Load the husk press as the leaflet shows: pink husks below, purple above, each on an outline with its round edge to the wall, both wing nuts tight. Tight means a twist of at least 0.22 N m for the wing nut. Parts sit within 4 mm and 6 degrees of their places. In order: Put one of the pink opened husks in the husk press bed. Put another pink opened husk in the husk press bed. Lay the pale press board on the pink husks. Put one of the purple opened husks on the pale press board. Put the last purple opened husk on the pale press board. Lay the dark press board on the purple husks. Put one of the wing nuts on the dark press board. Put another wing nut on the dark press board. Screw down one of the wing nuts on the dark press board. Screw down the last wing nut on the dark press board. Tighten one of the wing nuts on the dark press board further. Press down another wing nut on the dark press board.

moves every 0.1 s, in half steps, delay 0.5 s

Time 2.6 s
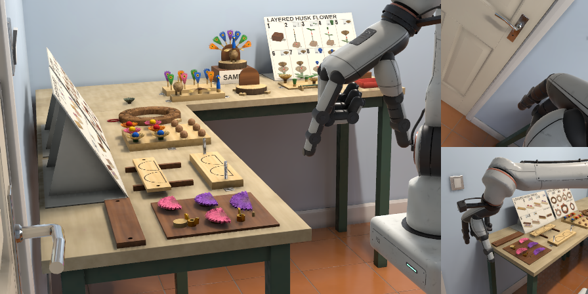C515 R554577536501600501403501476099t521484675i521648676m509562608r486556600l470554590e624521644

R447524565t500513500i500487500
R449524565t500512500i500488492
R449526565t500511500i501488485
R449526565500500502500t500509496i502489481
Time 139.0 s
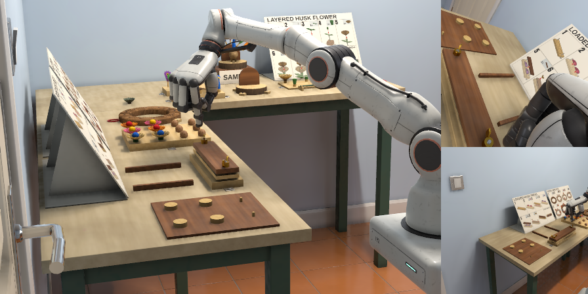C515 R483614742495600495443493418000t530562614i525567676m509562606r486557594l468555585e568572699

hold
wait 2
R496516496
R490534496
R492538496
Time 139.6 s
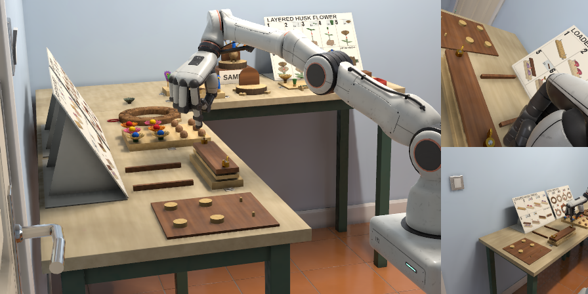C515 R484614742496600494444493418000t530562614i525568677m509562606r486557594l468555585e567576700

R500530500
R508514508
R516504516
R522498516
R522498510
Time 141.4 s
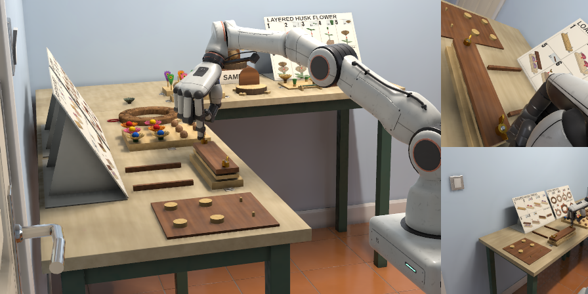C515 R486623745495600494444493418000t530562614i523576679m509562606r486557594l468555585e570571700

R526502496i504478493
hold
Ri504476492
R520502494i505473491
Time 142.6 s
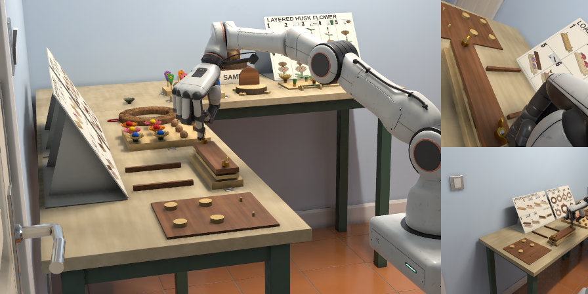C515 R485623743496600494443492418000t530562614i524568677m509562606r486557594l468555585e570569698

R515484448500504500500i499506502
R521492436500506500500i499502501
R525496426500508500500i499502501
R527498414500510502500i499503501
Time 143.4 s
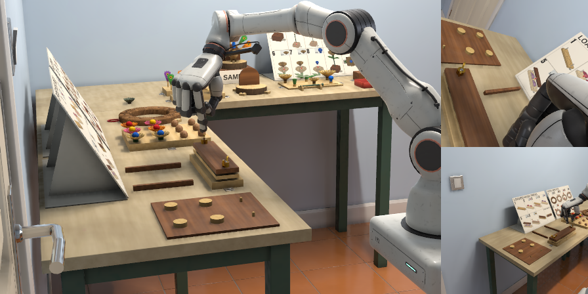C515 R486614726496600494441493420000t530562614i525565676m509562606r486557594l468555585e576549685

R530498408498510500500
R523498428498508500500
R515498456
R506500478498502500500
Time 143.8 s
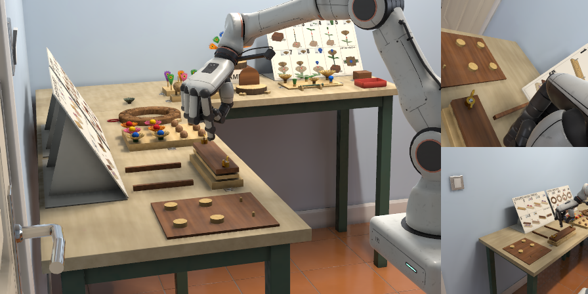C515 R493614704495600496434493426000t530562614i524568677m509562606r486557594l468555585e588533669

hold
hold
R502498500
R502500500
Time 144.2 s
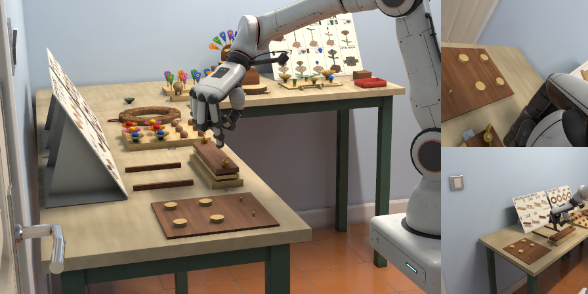C515 R499614686495600496429493430000t530562614i524568677m509562606r486557594l468555585e600525655

R496516502
R488534506
R490538504
R498532502
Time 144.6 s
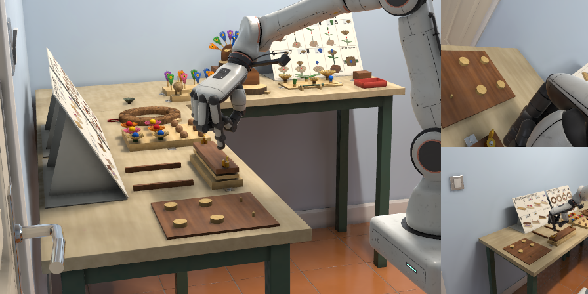C515 R499614684495600495428493431000t530562614i524568677m509562606r486557594l468555585e601525654

R510518504
R518506510
R524500508
R526500502
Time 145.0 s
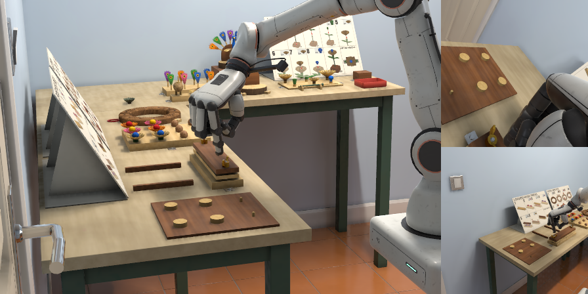C515 R497619685495600495428493431000t530562614i524568677m509562606r486557594l468555585e599525655

R516498498
R510500498
Ri501494498
Ri501493498
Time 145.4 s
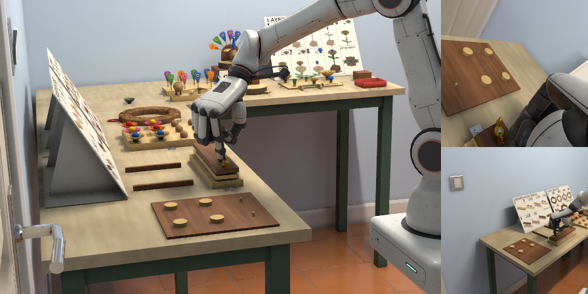C515 R500623687495600495428493431000t530562614i524568677m509562606r486557594l468555585e599526657

hold
R512500494i501493498
R518502492i501491497
R520502488i502490497
R524502484i502488496
Ri502487496
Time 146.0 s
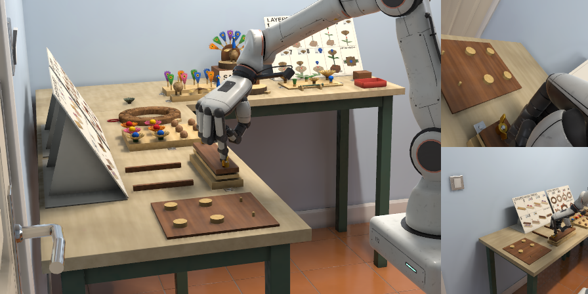C515 R502623688494600495428492431000t530562614i523573678m509562606r486557594l468555585e600525656

R520504482i502487496
R518504482i503484495
Ri503482495
R516504484i503481494
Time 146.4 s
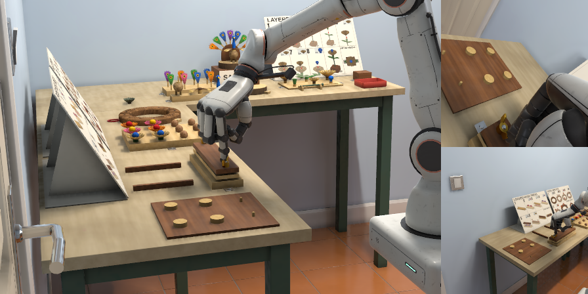C515 R502623688494600496428492431000t530562614i523576679m509562606r486557594l468555585e602525655

R502502486i503480493
R484498490
R478476502i504479492
R478448518i503484493
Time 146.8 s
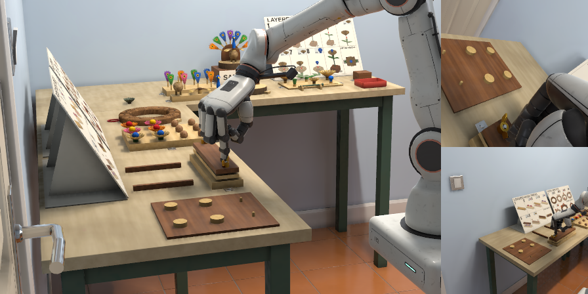C515 R503623688493600496427493432000t530562614i523577679m509562606r486557594l468555585e603524654

R481444552i502490495
R485460582502500498500i500501501
R486472602502500496500i499507503
R486478604502500496500i498510504
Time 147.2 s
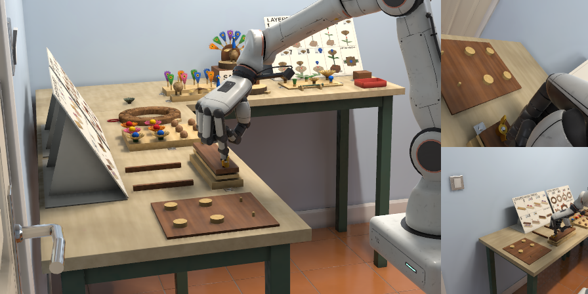C515 R501623687494600496428493431000t530562614i524571678m509562606r486557594l468555585e600525656

R488484604i498508503
R488484604504502498500i499504502
R488484606504502496500i499502501
R488484602504502496500i499502501
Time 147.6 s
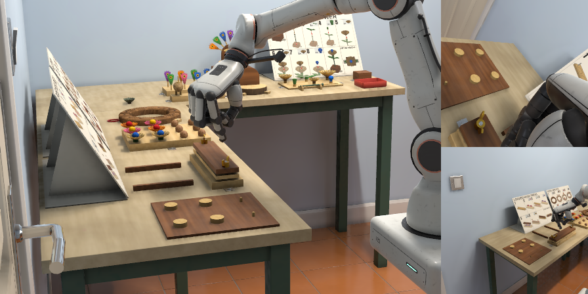C515 R497613697495600496428494431000t530562614i527555671m509562606r486557594l468555585e596528661

R488486590
R491486576504500498500
R493488566
R493492552504502500500
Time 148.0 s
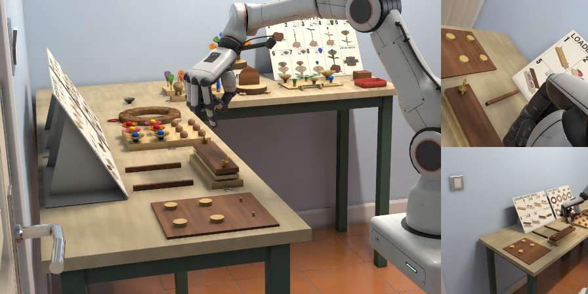C515 R494609721497600497428496431000t530562614i525566676m509562606r486557594l468555585e587536675

R495496538504502500500
R498496518
hold
hold
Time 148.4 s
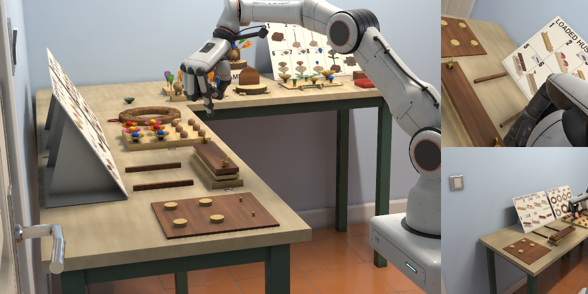C515 R491605741500600498427498431000t530562614i525567676m509562606r486557594l468555585e578551690

hold
Rt500501504i499507502m500500501
Rt499497527i498525506m499501518r500499508l500499502
Rt495472555i497550506m497519548r499500536l502496523
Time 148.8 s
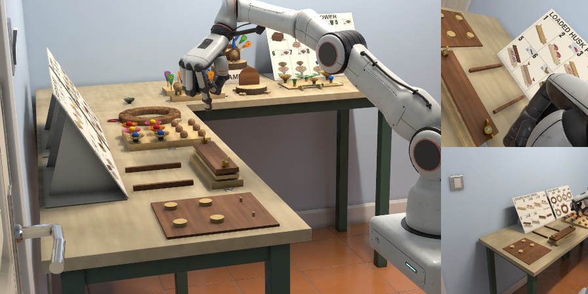C515 R490604749500600499427499432000t530562614i525567676m509562606r486557594l468555585e574563697

Rt493439555i505568500m497562565r497537570l498518557
Rt494429529i505549496m497573547r496586565l492566563
Rt497456506i506528494m499555518r498586534l488591532
Rt499481498i503512497m501526501l496562503
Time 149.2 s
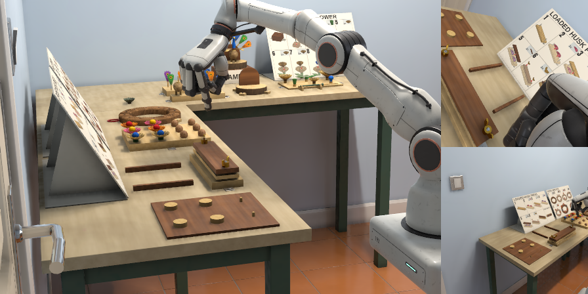C515 R490604750500600500427500432000t530562615i524568677m509562606r486557594l468555585e574563697

Rt499493498m501515500r500517498l500529491
Rt500496499l501510495
hold
hold
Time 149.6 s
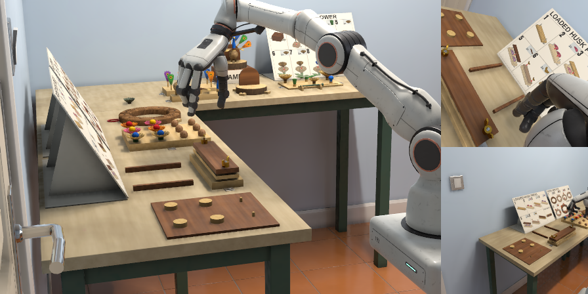C515 R490604750500600500427500432100t523505678i527637680m505618676r483597668l466577647e574563697

hold
hold
hold
hold
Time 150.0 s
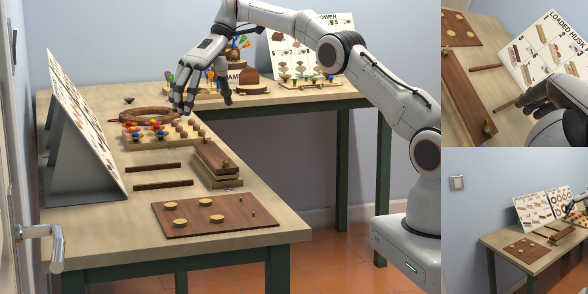C515 R490604750500600500427500432136t521485675i530649677m506648678r482649673l461645647e574563697

hold
hold
hold
hold
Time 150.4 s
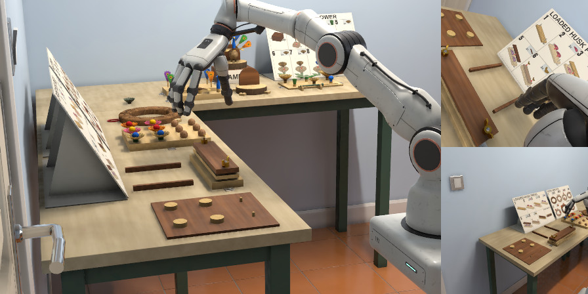C515 R490604750500600500427500432136t522485675i530649677m506649678r482649673l460647646e574563697

hold
hold
hold
hold
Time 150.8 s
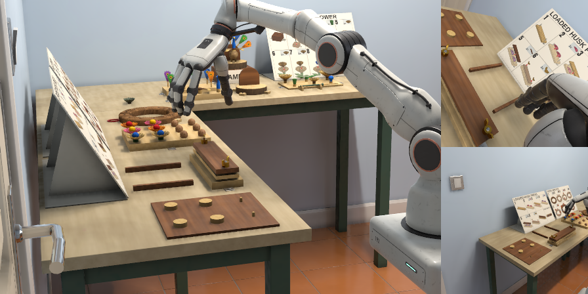C515 R490604750500600500427500432136t522485675i530649677m506649678r482649673l460647646e574563697

done
